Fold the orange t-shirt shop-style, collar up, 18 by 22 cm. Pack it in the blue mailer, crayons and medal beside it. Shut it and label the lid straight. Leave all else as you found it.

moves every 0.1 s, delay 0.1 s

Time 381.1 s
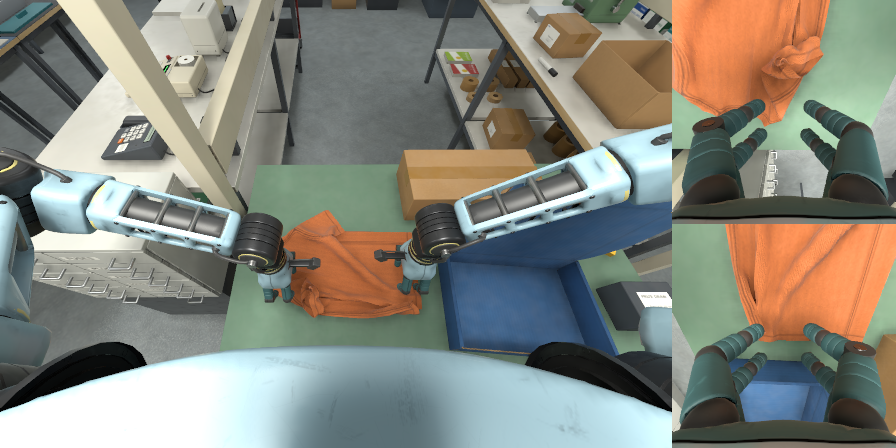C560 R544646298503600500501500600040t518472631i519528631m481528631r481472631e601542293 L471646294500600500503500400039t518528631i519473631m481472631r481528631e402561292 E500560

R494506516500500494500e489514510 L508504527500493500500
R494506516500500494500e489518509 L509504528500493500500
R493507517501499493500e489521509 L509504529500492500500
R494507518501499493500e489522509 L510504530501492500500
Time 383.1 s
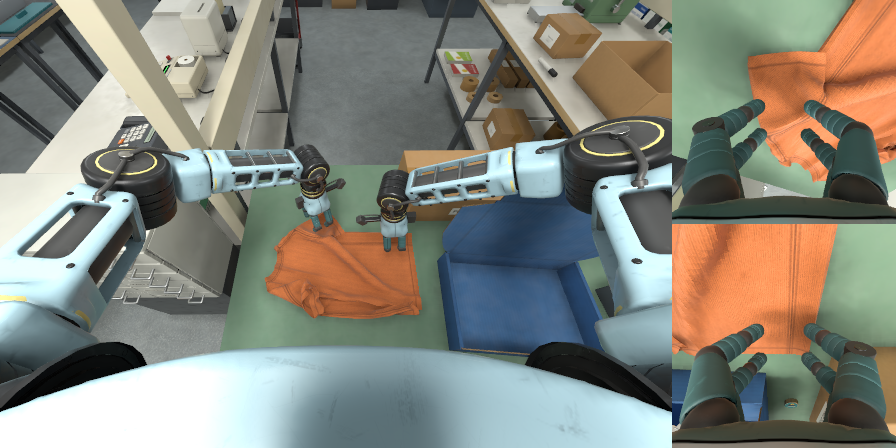C560 R542661329517599500500500600040t518472631i519528631m481528631r481472631e586559301 L488659345500600499551499414040t518528631i519473631m481472631r481528631e432571302 E500560

R504518504500500504500 L507518518
R504517503 L505522512
R503517502501500503500 L502524506
R502515502501500503500 L501523503
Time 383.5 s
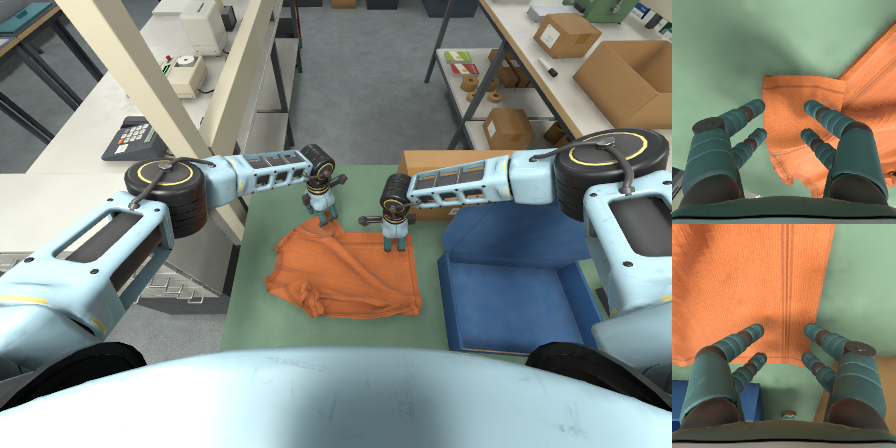C560 R543668331513599500500500600040t518472631i519528631m481528631r481472631e586564300 L490667351500600499557499418040t518528631i519473631m481472631r481528631e443577301 E500560

R501510501 L500516501
R501505501 L500509500
hold
hold
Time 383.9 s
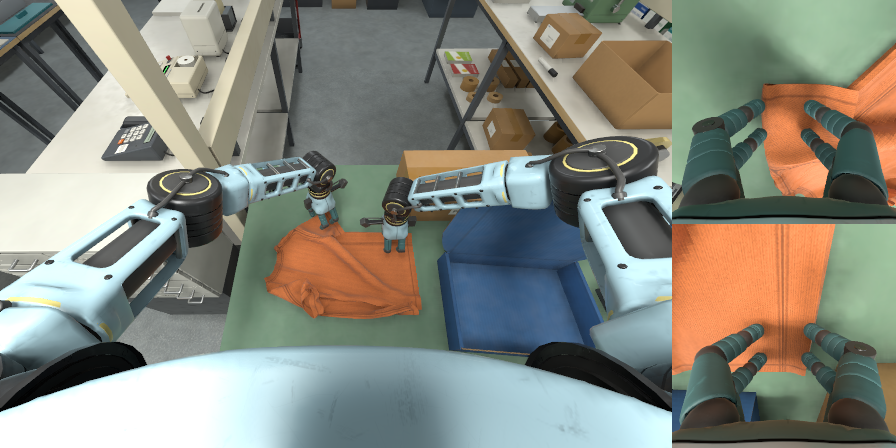C560 R543670332511599500500500600040t518472631i519528631m481528631r481472631e586565300 L490671352500600499557500418040t518528631i519473631m481472631r481528631e446580300 E500560

hold
hold
hold
hold
R499499498
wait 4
R499501499 L499501499
R499503499 L499502499
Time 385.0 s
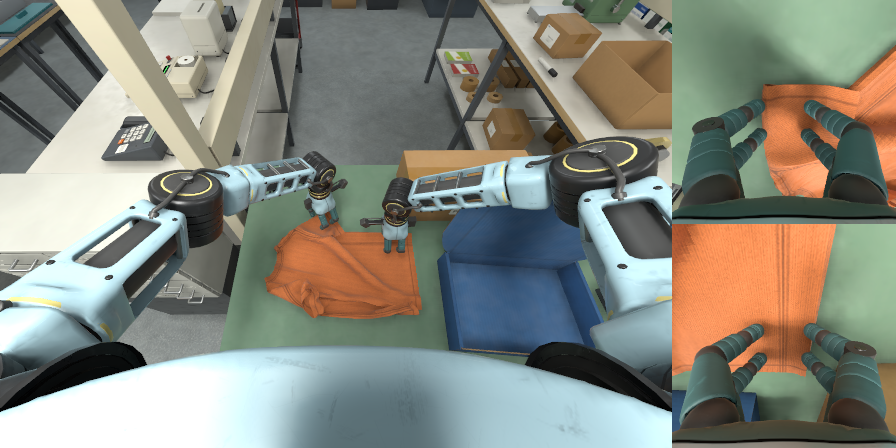C560 R543671332511599500500500600040t518472631i519528631m481528631r481472631e586566300 L490671352500600500557500418040t518528631i519473631m481472631r481528631e447580300 E500560

R499504499 L500503498
R500504499 L500503498
R500505499500500501500 L499504498
R500505499 L499503499
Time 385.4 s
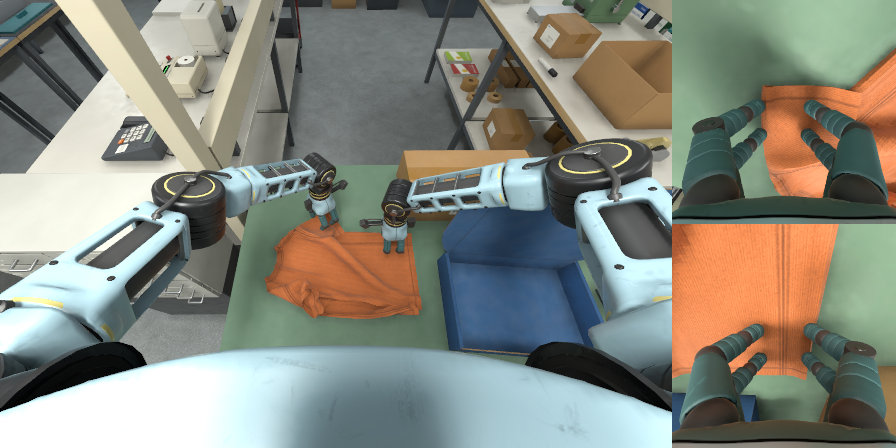C560 R543672331511599500500500600040t518472631i519528631m481528631r481472631e585567300 L490673352500600500557500418040t518528631i519473631m481472631r481528631e448581299 E500560

L499502499
L499501499501500499500
L499500499
hold
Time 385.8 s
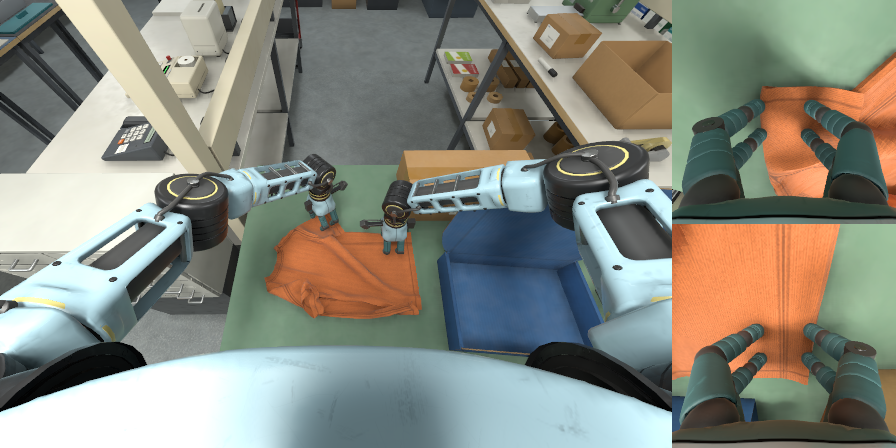C560 R543673332510600500500500600040t518472631i519528631m481528631r481472631e585567300 L490673352500600500557500418040t518528631i519473631m481472631r481528631e448581299 E500560

Ri500500501m500500501
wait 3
L500500498
R500501499
Ri500499500m500498499
Rt500507498i500489497m500488497r500510498 L500500498t500493499i500511498m500511498r500489498
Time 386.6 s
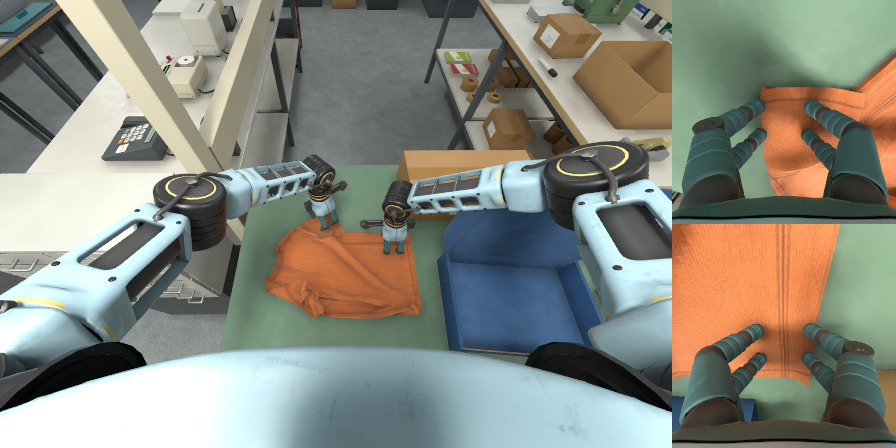C560 R543673332510600500500500600040t518472631i519528631m481528632r481472631e586567300 L490673352501600500557500418040t518528631i519473631m481472631r481528631e448581299 E500560

Rt500514496i500478493m500478493r500521494 L500501498t500485496i500522494m500522494r500478494
Rt500522493i500467487m500468487r500532488 Lt500477492i500533486m500533486r500467486
Rt500522492i500468484m500469484r500532485 L500500497t500477491i500532484m500532484r500468484
Rt500515495i500480491m500480491r500520491 Lt500486496i500518492m500518492r500482492
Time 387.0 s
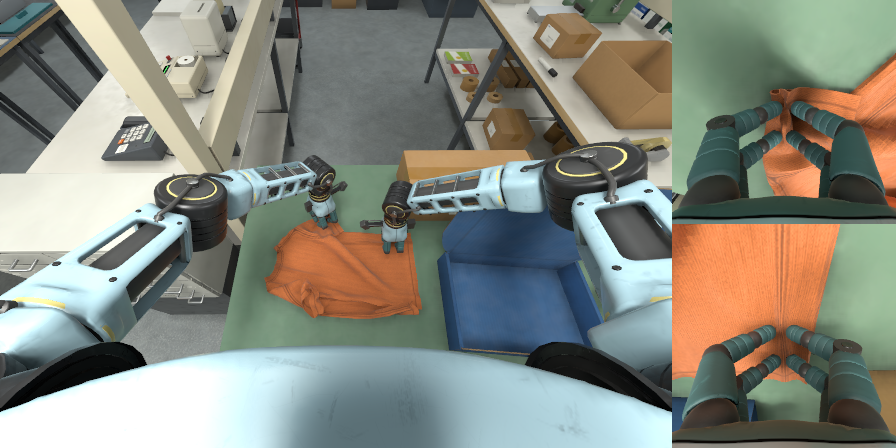C560 R543673332510600500500500600000t518488626i519505624m481506624r481493625e585568300 L490674352501600500557500418000t518511626i519495624m481492625r481508625e448582299 E500560

R500500498t500509498i500490496m500488496r500512496 L500499496t500495500i500506499m500510497r500490497
Rt500505500i500495500m500494499r500506499 L501500497t500498501i500502501m500505500r500495500
R500501499t500493504i500510506m500509505r500491505 L501501497i500502501m500504500
R500501499t500497502i500504503m500503502r500498502 L501502497t500499500i500500501m500503500r500497500
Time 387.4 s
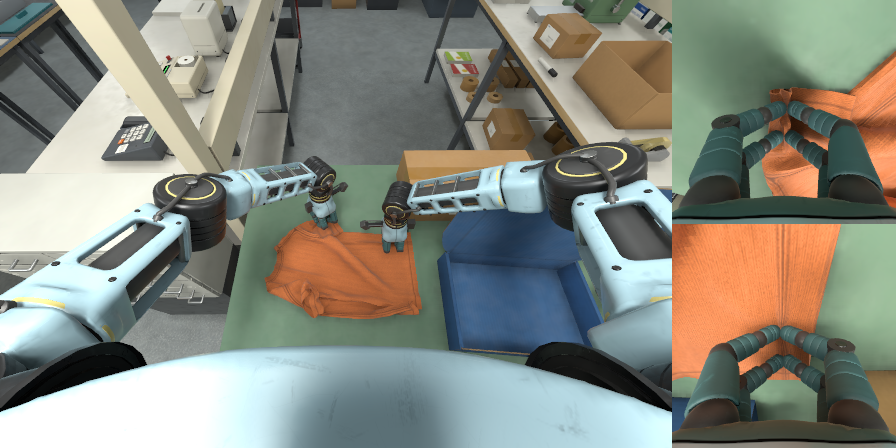C560 R543674331510600500500500600000t518489628i519504626m481506627r481493627e585568300 L491674351501600500557500418000t518511628i519495626m481492627r481508627e448582299 E500560

R500502499t500501500i500498500m500497500r500504499 Lt500498500i500501500m500504499r500496499
Rt500504499i500491497m500491497r500510497 L501501496t500494499i500506498m500509497r500491497
R500501499t500506498i500488495m500488495r500512495 Lt500492498i500510496m500513495r500487495
Rt500513495i500480489m500480489r500520489 L501501496t500485493i500520489m500523487r500478487
